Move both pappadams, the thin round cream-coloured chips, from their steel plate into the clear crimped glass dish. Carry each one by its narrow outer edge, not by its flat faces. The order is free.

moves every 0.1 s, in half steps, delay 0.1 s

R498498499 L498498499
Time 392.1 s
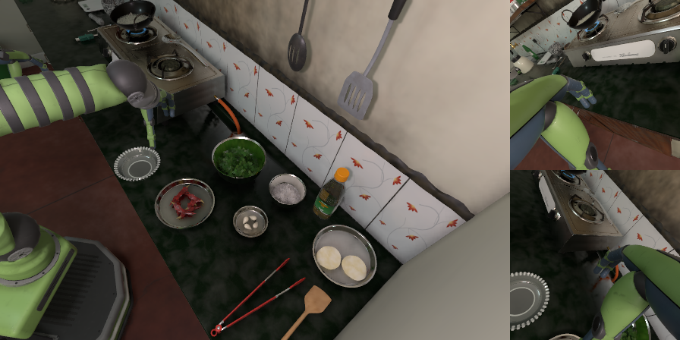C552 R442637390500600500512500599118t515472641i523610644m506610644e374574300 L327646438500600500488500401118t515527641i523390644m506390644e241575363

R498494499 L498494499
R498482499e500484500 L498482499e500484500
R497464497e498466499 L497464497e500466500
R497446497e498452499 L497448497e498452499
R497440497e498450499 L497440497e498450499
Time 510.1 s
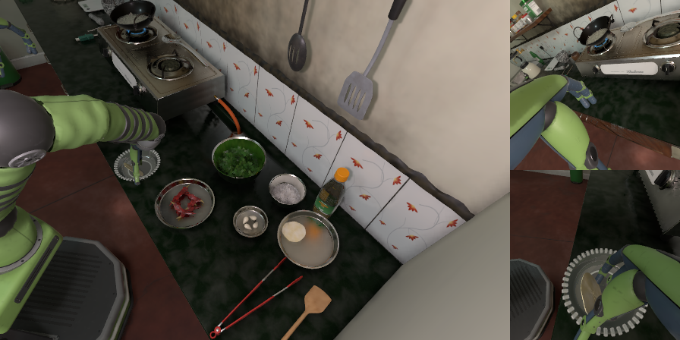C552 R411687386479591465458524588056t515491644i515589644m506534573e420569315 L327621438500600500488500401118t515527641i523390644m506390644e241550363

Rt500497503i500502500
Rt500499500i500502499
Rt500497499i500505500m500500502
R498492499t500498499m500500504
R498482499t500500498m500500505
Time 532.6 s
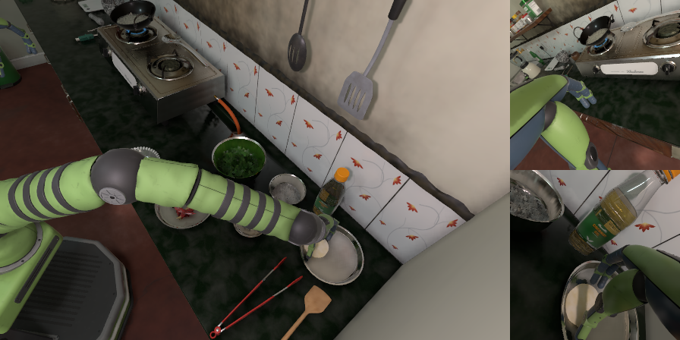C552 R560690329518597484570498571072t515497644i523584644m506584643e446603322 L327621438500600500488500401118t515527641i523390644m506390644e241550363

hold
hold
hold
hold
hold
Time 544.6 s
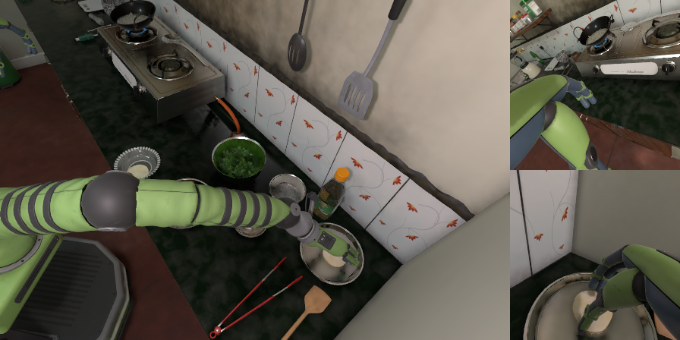C552 R574689324539591516575479438051t515508646i523574644m506574643e447605309 L327621438500600500488500401118t515527641i523390644m506390644e241550363

hold
Rt499500500
R498496499500500500500
hold
hold
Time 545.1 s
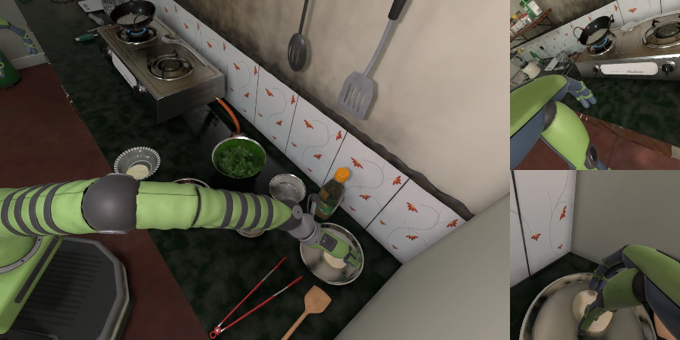C552 R574688324539591516575479438051t515508646i523574644m506574643e447605309 L327621438500600500488500401118t515527641i523390644m506390644e241550363

R499498497500502500500t500497499i500503500m500503500
R499496497500506500500t500491499i500508500m500509500
R499496496503504503500t500490498i500509500m500510500
R501498496506502506500t500492499
R502500492508500509500i500503500
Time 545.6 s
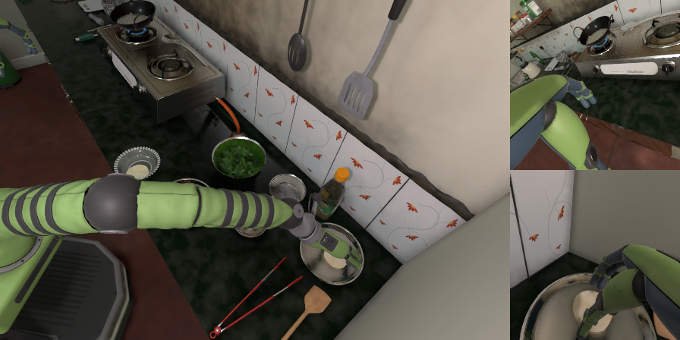C552 R574688324538591517574481436067t515501645i523582644m506583643e447605309 L327621438500600500488500401118t515527641i523390644m506390644e241550363

R504502493509500511500
R502502492511500512500
R502502492511500512500
R499502496510500509500
R499502496508500509500
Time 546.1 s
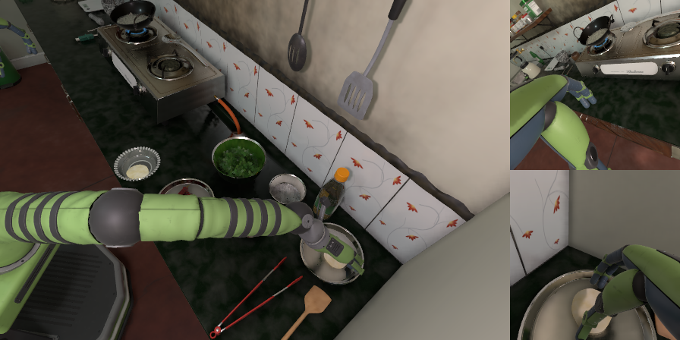C552 R575690323529593524575493434071t515498645i523584644m506584643e449611305 L327621438500600500488500401118t515527641i523390644m506390644e241550363

hold
R498500499
hold
hold
R498498499t500505500i500494500m500495500
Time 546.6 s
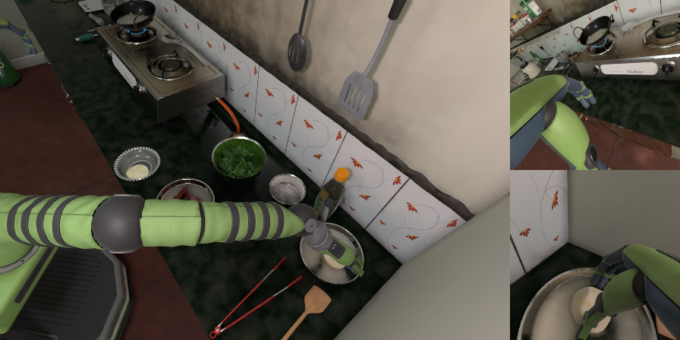C552 R575690323527593526575496434071t515498645i523584644m506584643e449613304 L327621438500600500488500401118t515527641i523390644m506390644e241550363

R498500499t500510501i500490500m500490500
Rt500503501i500498500m500499500
Rt500502501i500498500m500499500
hold
Rt500503500i500497500m500497500
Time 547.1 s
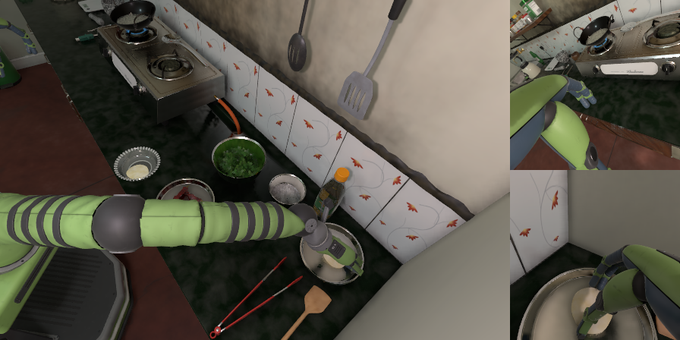C552 R575690323527593526575496434059t515504646i523578644m506580643e449613304 L327621438500600500488500401118t515527641i523390644m506390644e241550363

Rt500503500
hold
hold
hold
hold
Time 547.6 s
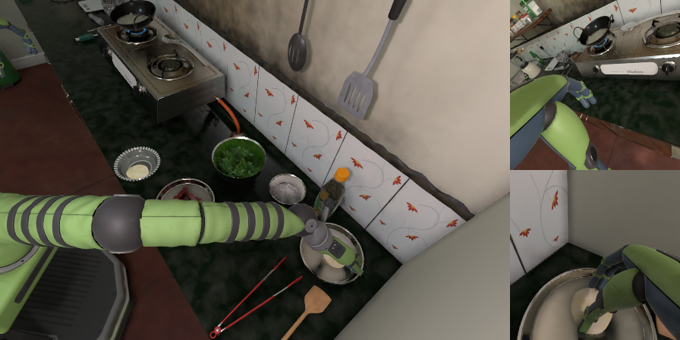C552 R575690323527593526575496434057t515505646i523575644m507579643e449613304 L327621438500600500488500401118t515527641i523390644m506390644e241550363

hold
hold
R496498501497500495500
R496496501494500492500
R492494504491500489500
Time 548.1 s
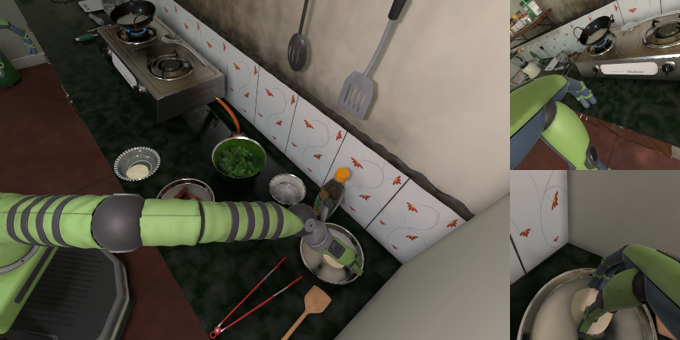C552 R575690323528593525575495434056t515505646i523575644m507578643e449613304 L327621438500600500488500401118t515527641i523390644m506390644e241550363

R492494504489500488500
R492494506486500485500
R492494506486500485500t500502501i500499500m500497500
R491492508484500484500t500503501i500498500
R492494506486500485500
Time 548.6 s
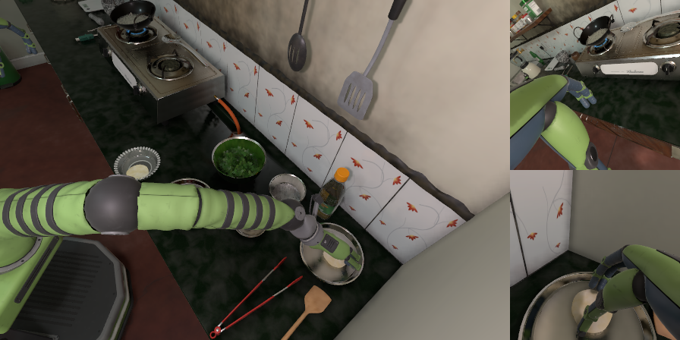C552 R574689324538591516574480436053t515507646i523575644m506576643e447606309 L327621438500600500488500401118t515527641i523390644m506390644e241550363

R493494502491500489500
hold
R499498497499502497500i500499500m500499500
Rt499501500
R498498499
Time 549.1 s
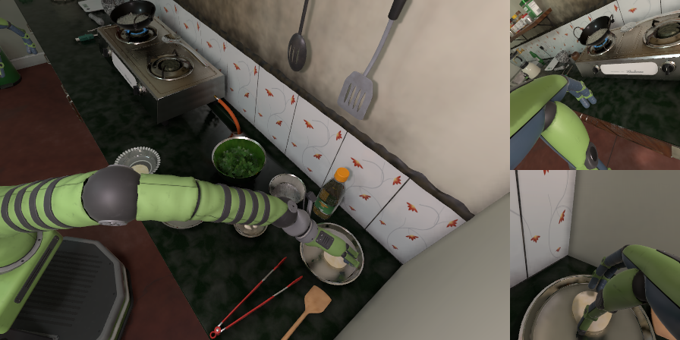C552 R574688324544589511572472437050t515509647i523573644m506574643e446603312 L327621438500600500488500401118t515527641i523390644m506390644e241550363

Rt500502500
Rt500497499i500503500m500501500
R499496497501500503500t500490498i500509500m500507500
R501496496505500504500t499487497i500509500m500508500
R502496494508500507500t499488497
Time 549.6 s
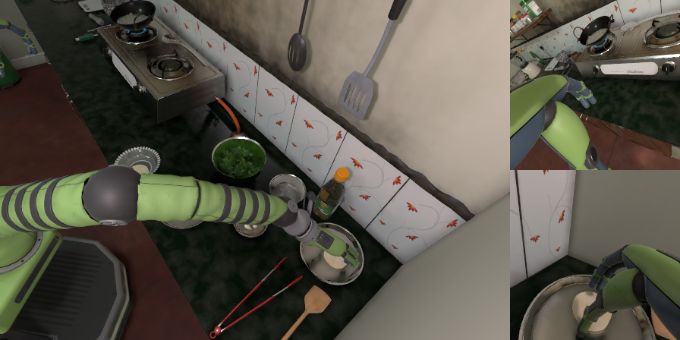C552 R573688324543590512572473436060t515503645i523578644m506578643e446603312 L327621438500600500488500401118t515527641i523390644m506390644e241550363

R504498493510500509500t499492498
R505500491511500512500i500501500
R507502492512500514500t500501500
R507502492514500515500
R504504493516498516500t500503501
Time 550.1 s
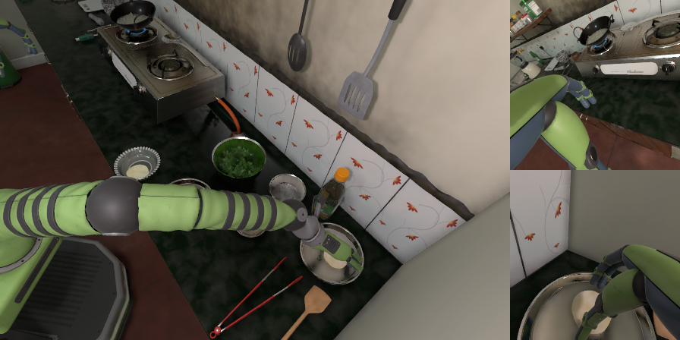C552 R575689323533592520574487434070t515497644i523582644m506582643e448608308 L327621438500600500488500401118t515527641i523390644m506390644e241550363

R502504492514498515500
R500506494511498512500t500501500
R499502496508500507500
R498500499
hold
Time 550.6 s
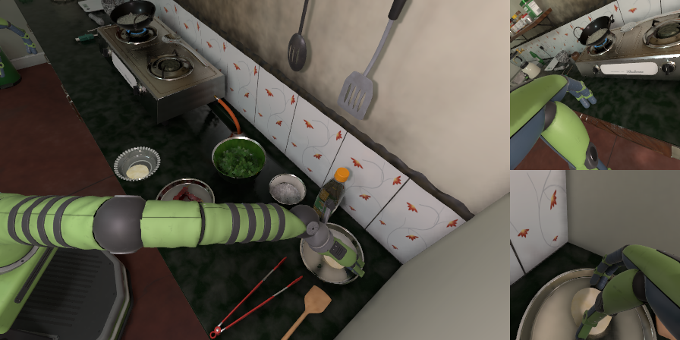C552 R575690322526593528575499434068t515499645i523582644m507582643e449614304 L327621438500600500488500401118t515527641i523390644m506390644e241550363

hold
Rt500504501i500496500m499497501
Rt500505501i500495500m499496501
Rt500505501i500495500m500495501
Rt500504500i500495500m500495500
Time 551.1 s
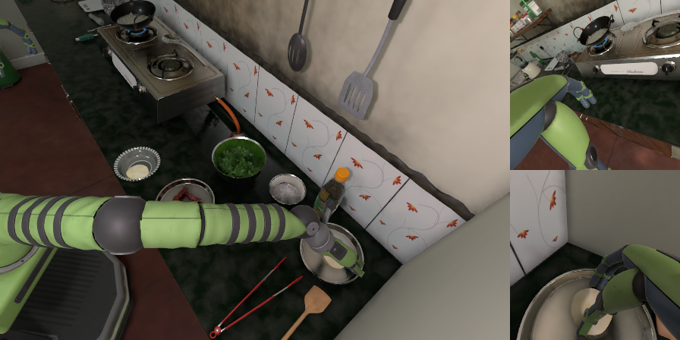C552 R575690322526592528575499434060t515504646i523578644m506580644e449614304 L327621438500600500488500401118t515527641i523390644m506390644e241550363

R497504501499500502500t500504500i500496500m500495500
Rt500500499i500499500m499500500
Rt500502501i500498500m500498500
R496502501t500502500
hold
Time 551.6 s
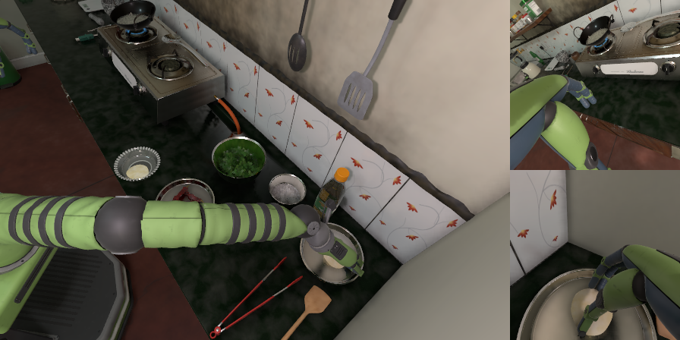C552 R575690322526593527575499434053t515507646i523574644m506577643e450614304 L327621438500600500488500401118t515527641i523390644m506390644e241550363

hold
Ri500499500m499497500
hold
hold
hold
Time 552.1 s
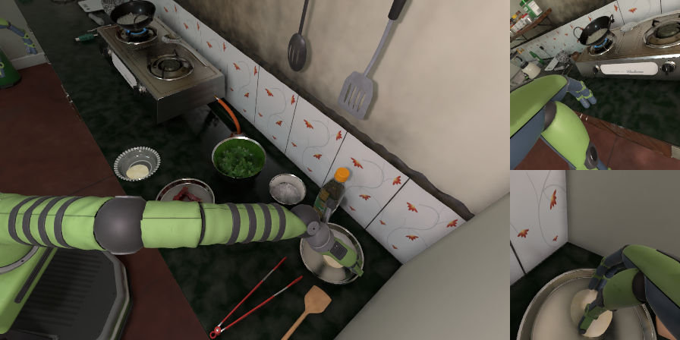C552 R575690322525593527575499434049t515510646i523572644m506575643e450614304 L327621438500600500488500401118t515527641i523390644m506390644e241550363

hold
Ri500499500
hold
hold
R497496501499498502500i500501500
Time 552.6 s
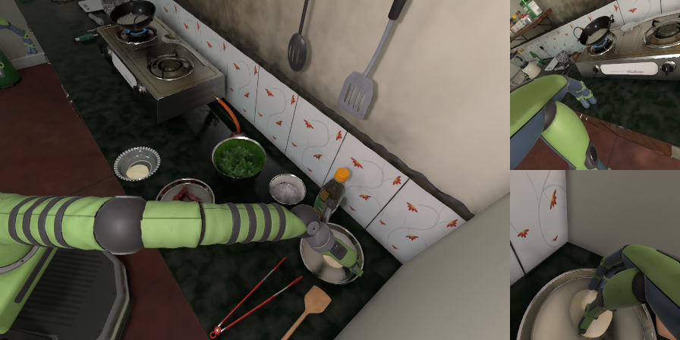C552 R575690322525593527575499434049t515510646i523571644m506575643e450614304 L327621438500600500488500401118t515527641i523390644m506390644e241550363

R497490503497498503500t499496499i500504500m500501500
R498490506494498504500t499492499i500509500m500506500
R499492508492500504500t500489498i500510500m500508500
R501496509492500506500
R499500508492500506500
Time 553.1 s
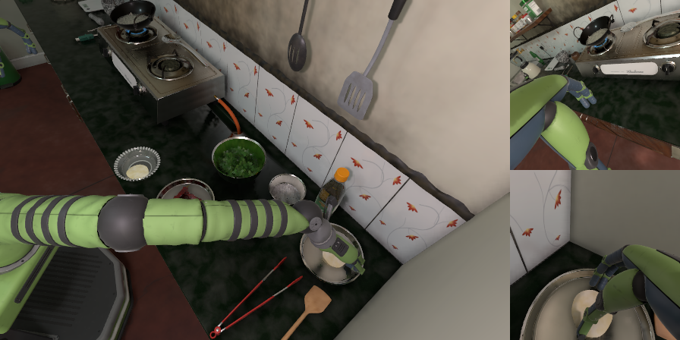C552 R575689324522595523576499435066t515501645i523582644m506582643e450616306 L327621438500600500488500401118t515527641i523390644m506390644e241550363

R501502504
R499504502
R499504497
R498504499
Rm500501501
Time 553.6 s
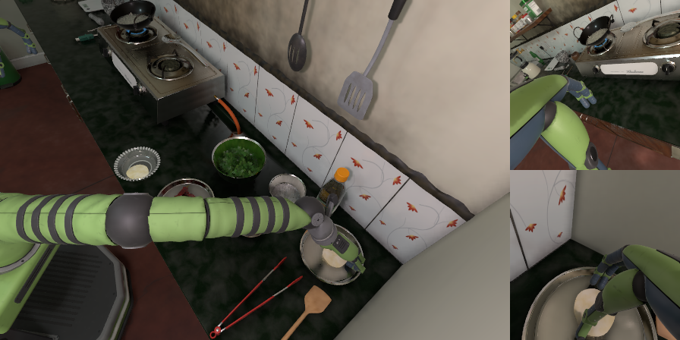C552 R575690324520596521576498435067t515500645i523582644m506582643e451618308 L327621438500600500488500401118t515527641i523390644m506390644e241550363

hold
hold
R496502499500500500500t500505501i500495500m500496501
hold
R496502499500500500500i500495500m500495500
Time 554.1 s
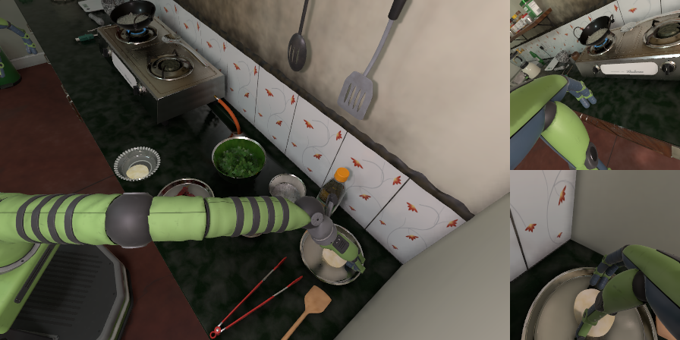C552 R575690324521596521576497435063t515502645i523580644m506581644e451618308 L327621438500600500488500401118t515527641i523390644m506390644e241550363

R496502501500500500500t499504500i500496500m500495500
Rt499500500i500500501m500499500
R497502501t500502500i500499500m500499500
Rt500502501i500499500
Ri500498499
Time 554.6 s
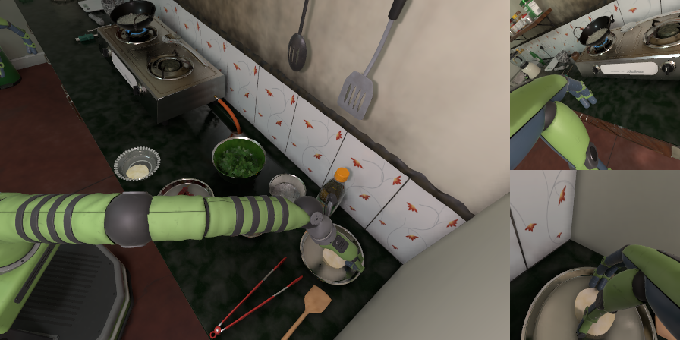C552 R575690324521596520576497435057t515505646i523576644m506578643e451617308 L327621438500600500488500401118t515527641i523390644m506390644e241550363

Rm500499500
hold
hold
R497502501498500499500
R496500501499500497500
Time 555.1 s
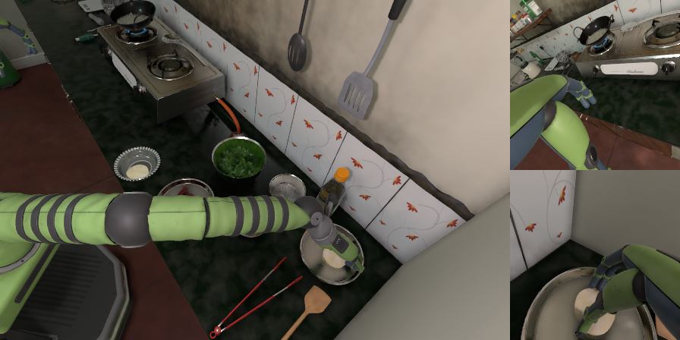C552 R575690324521596520576497435056t515505646i523574643m506579643e451617308 L327621438500600500488500401118t515527641i523390644m506390644e241550363

R496498501497500497500
R496498501497500495500
R497498501496500494500
R496496501496500494500
R495496503496500494500
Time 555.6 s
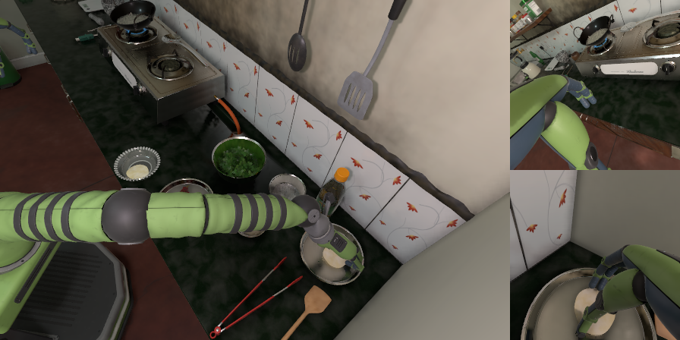C552 R575690324524595518576493435056t515505646i523575643m506579643e451615309 L327621438500600500488500401118t515527641i523390644m506390644e241550363

R495496503494500494500
R495496503492500491500
R496496501492498491500
R496496501
R498498499497500497500
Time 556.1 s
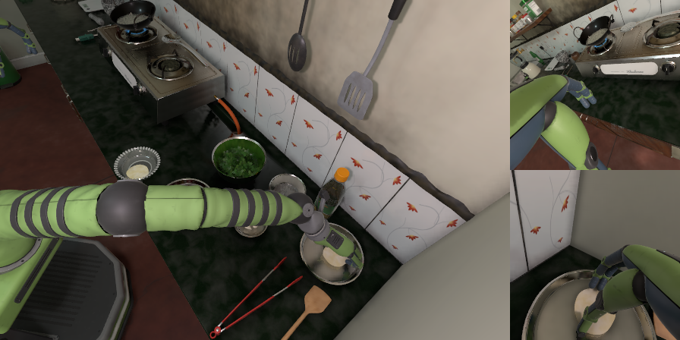C552 R575689325529595513576485436056t516506646i523575643m506579643e449611310 L327621438500600500488500401118t515527641i523390644m506390644e241550363

R498498499t499501500
hold
hold
R498498499497500495500
R497496501496500492500
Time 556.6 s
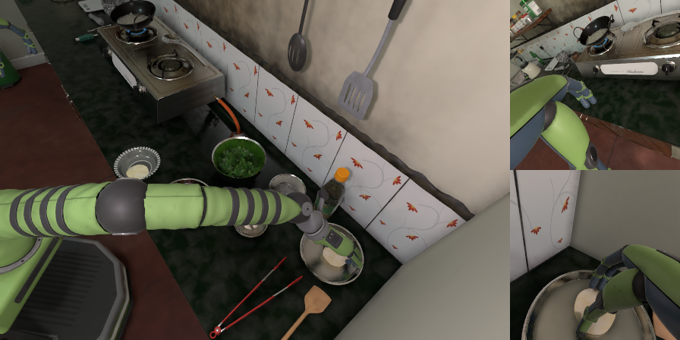C552 R575689325530595513575485436056t516506646i523575643m506579643e449610311 L327621438500600500488500401118t515527641i523390644m506390644e241550363

R495494503492500491500
R495496503490500491500
R495494503491500489500
R495494503491500489500
R493494502491500489500
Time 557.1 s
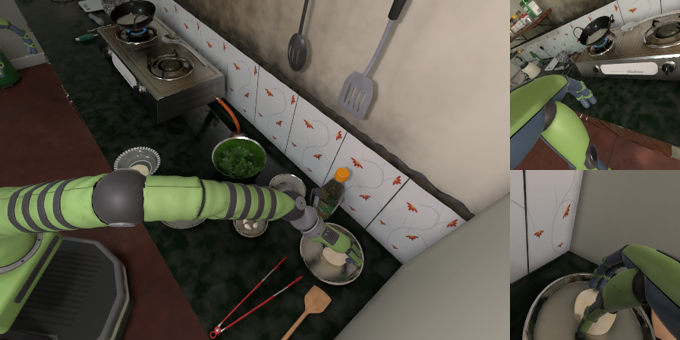C552 R575688325537593507574475437056t515506646i523575643m506578643e448607313 L327621438500600500488500401118t515527641i523390644m506390644e241550363

R496496501490500491500
R496496501494500494500
hold
hold
hold
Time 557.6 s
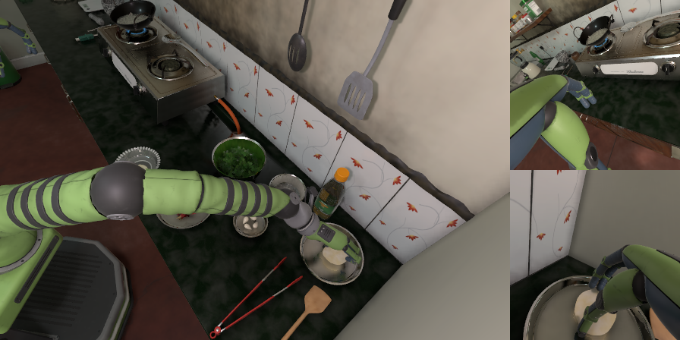C552 R574688325542591503572469439055t515506646i523575643m506578643e447605316 L327621438500600500488500401118t515527641i523390644m506390644e241550363

R499498496t500501500
R502498492
R506498489
R508498488499500497500
R509498486t500502500m500499500
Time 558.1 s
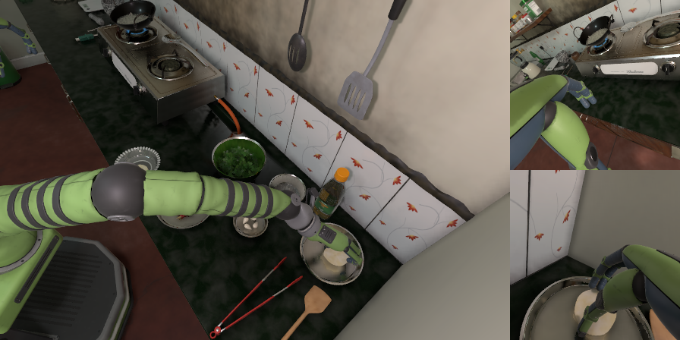C552 R575688324542591503572469439055t515506646i523575643m506578643e448606316 L327621438500600500488500401118t515527641i523390644m506390644e241550363

R511498485497500497500
R512496483497500495500
R512496483497500495500i500499500m500499500
R513496481496500494500
R513496481494500494500
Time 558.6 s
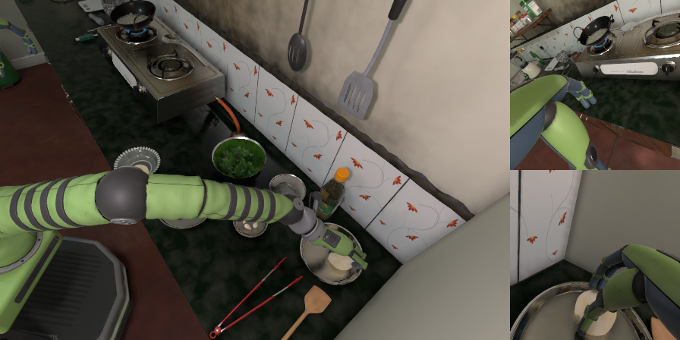C552 R579688320545590500571465439053t515507646i523574643m506577643e449608315 L327621438500600500488500401118t515527641i523390644m506390644e241550363

R511496485492500491500
R509494486493500489500
R509494486493500489500
R506496487492500491500t500502500i500499500m500498500
R506496489492500491500t500499500i500501500m500498500
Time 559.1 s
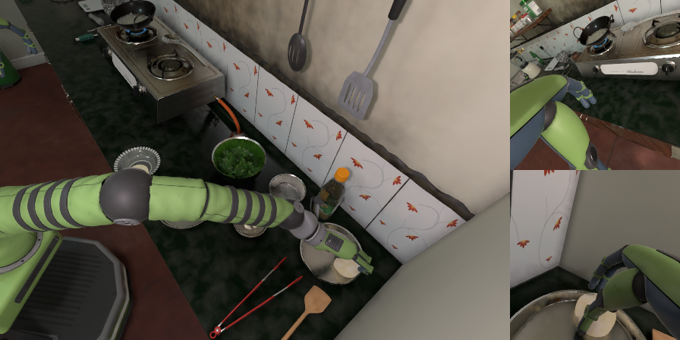C552 R582687317551586495569456442052t515508646i523573643m506576643e449610316 L327621438500600500488500401118t515527641i523390644m506390644e241550363

R505496491494500492500
R504496493496500494500
R502496494
hold
R498498499t499501500
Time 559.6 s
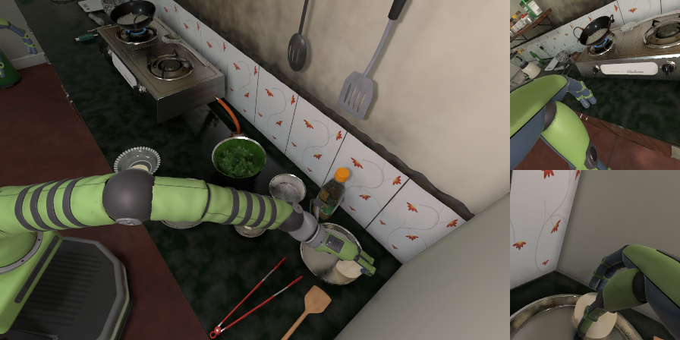C552 R583686316554584492567452443053t515506646i523574643m506575643e450611317 L327621438500600500488500401118t515527641i523390644m506390644e241550363

hold
R499498497
hold
R502498492
R502498492
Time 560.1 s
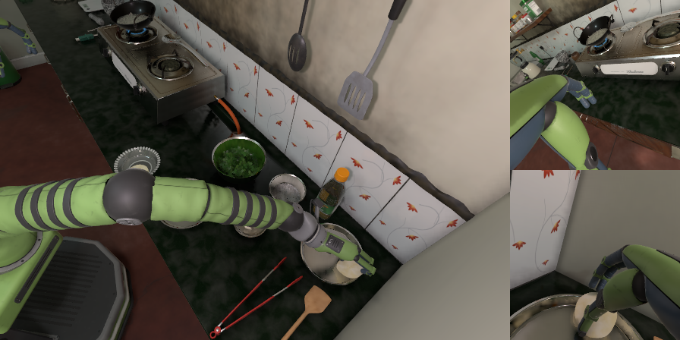C552 R583686316554584492567452443053t515507646i523575643m506575643e450611317 L327621438500600500488500401118t515527641i523390644m506390644e241550363

R502498492
R502498494
R502498494
hold
hold
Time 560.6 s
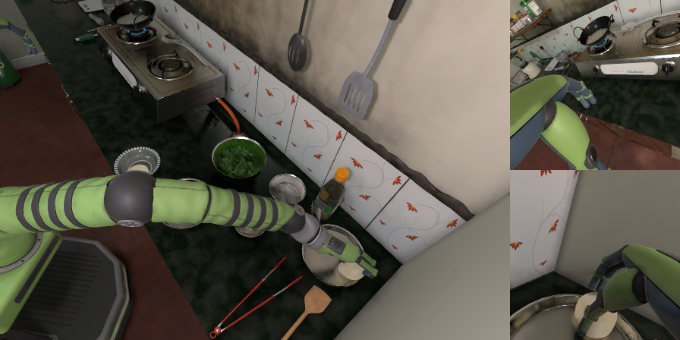C552 R584686314554584492567452443053t515507646i523575643m506575643e450612316 L327621438500600500488500401118t515527641i523390644m506390644e241550363

R498498499
hold
Rt500499500i500501501m500501501
R499496497502500501500t500492499i500507500m500507500
R497490497t500490498i500507500
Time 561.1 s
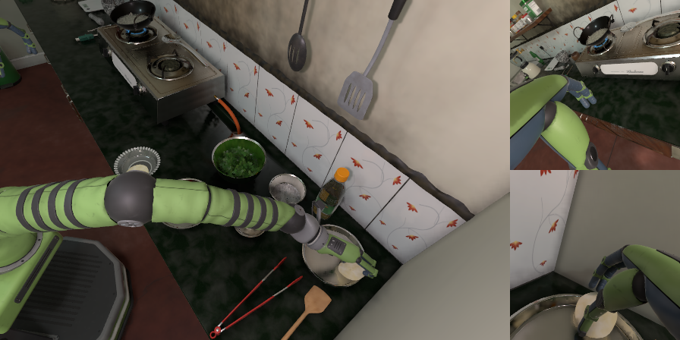C552 R584686314554584492567452443054t515507646i523575644m506576644e450612316 L327621438500600500488500401118t515527641i523390644m506390644e241550363

R496490494505500504500t500490498
R496492494506500506500t500493499
R494496492508500509500t500499500
R494498494508500509500t500502500
R494500494508500509500
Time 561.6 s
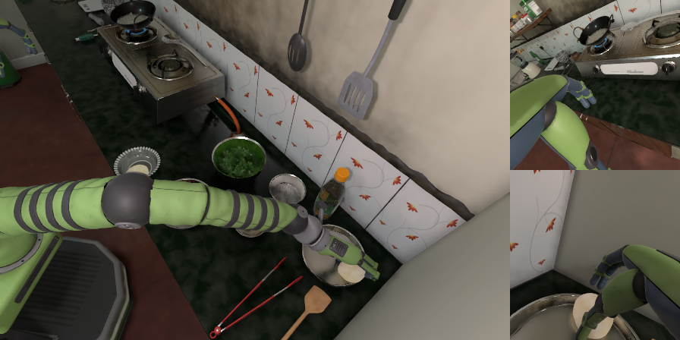C552 R583686314550587496569458441070t515497644i523582644m506582643e450611315 L327621438500600500488500401118t515527641i523390644m506390644e241550363

R493502496508500509500t500502500
R494504498
hold
hold
hold
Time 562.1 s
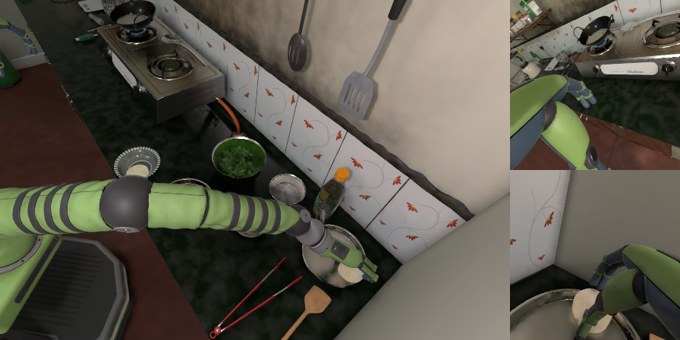C552 R582687313545589500571463440067t515500645i523582644m506582643e450612313 L327621438500600500488500401118t515527641i523390644m506390644e241550363

R501496492
R504498489
R506498487
R506498489
R506498489
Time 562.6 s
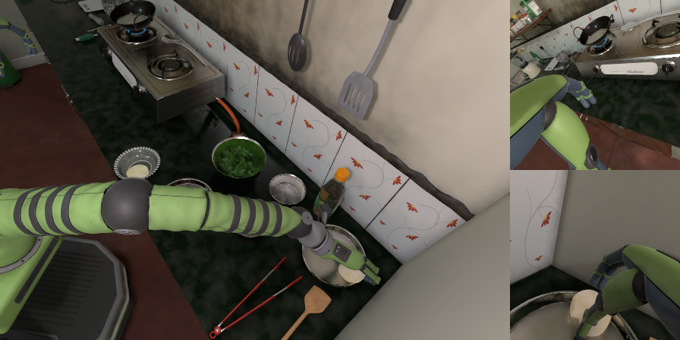C552 R583687312545589499571463440067t515500645i523582644m506582643e450613313 L327621438500600500488500401118t515527641i523390644m506390644e241550363

R505498491
R504498493
R504496495499500497500
R501496496t500499500
hold
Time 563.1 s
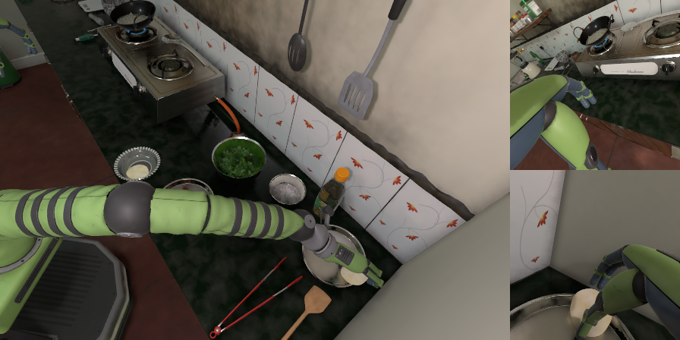C552 R585687310546589499571463440067t515500645i523582644m506582643e451615312 L327621438500600500488500401118t515527641i523390644m506390644e241550363

Rt500499500
hold
hold
R496494501
R493488502
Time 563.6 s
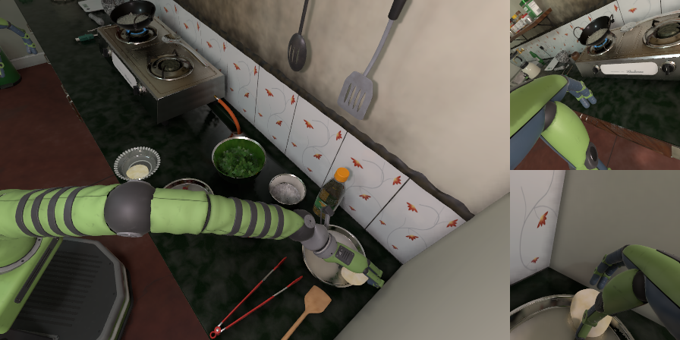C552 R585687310546589499571462440067t515499645i523582644m506582643e451615312 L327621438500600500488500401118t515527641i523390644m506390644e241550363

R492478506
R492470506
R489464507
R487464506500498500500
R482470509492488504500
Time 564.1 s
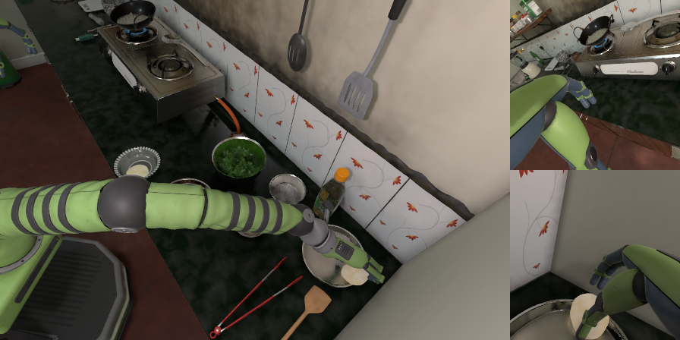C552 R583681312547589499571462440068t515499645i523582644m506582643e449609312 L327621438500600500488500401118t515527641i523390644m506390644e241550363

R478482510484476505500
R478486510477466505500
R476490509475464505500
R479490508475464506500
R479492508475466506500
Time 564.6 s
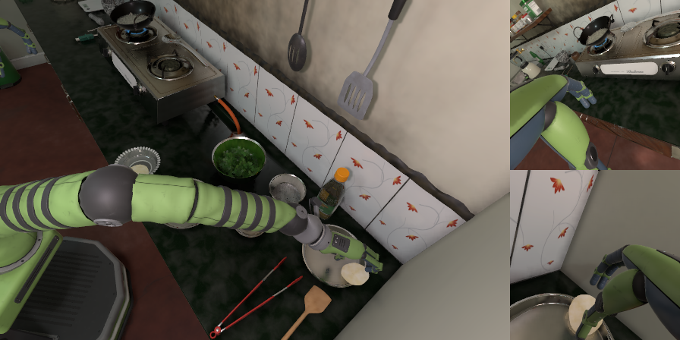C552 R578678314544590495584457466068t515499645i523582644m506582643e445601311 L327621438500600500488500401118t515527641i523390644m506390644e241550363

R481492506475466505500
R484492505474466502500
R484494505474466502500
R486494504474466502500
R486494504474466502500
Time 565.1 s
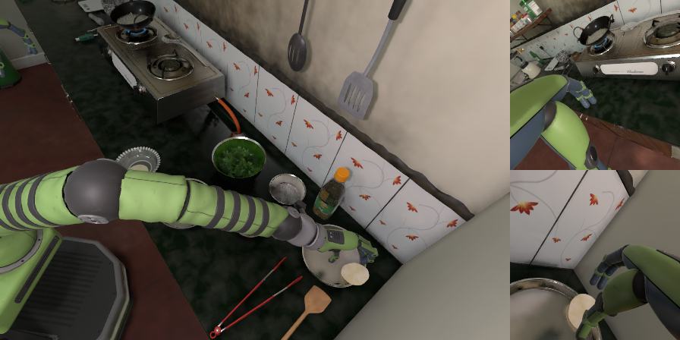C552 R575677315544589487590456499068t515499645i523582644m506582643e442596309 L327621438500600500488500401118t515527641i523390644m506390644e241550363

R489496503474466502500
R489496503474466502500
R491496501475466500500
R493496502475466500500
R494500500475466500500
